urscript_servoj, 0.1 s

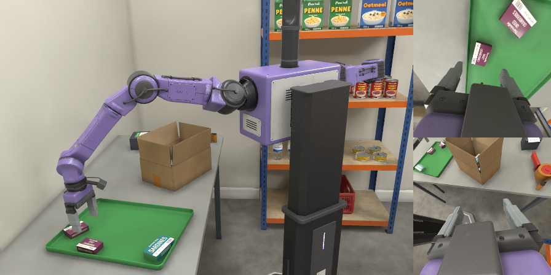R joints 81 88 89 128 -42 -51 -42, 424 -187 299, 21 76 -61, 96 -27 0, 94. L joints 149 68 -56 66 10 -54 -16, 174 758 116, -5 -5 -100, 70 -71 0, 86. Torso joints 827. Base. Camera -938 866 777, 83 -44 -35, -48 -88 -4
servoj([1.4068, 1.5428, 1.5610, 2.2296, -0.7381, -0.8849, -0.7317]) # right
rq_move(1) # right
servoj([2.5928, 1.1816, -0.9768, 1.1474, 0.1817, -0.9455, -0.2806]) # left
rq_move(21) # left
set_torso([0.827])
set_base([0.000, 0.000, 0.0000])

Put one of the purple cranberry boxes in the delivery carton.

servoj([1.4071, 1.5425, 1.5611, 2.2304, -0.7394, -0.8845, -0.7301]) # right
servoj([2.5168, 1.2076, -0.9359, 1.1082, 0.2542, -0.9582, -0.0185]) # left
rq_move(0) # left
set_base([0.000, 0.000, 0.0003])
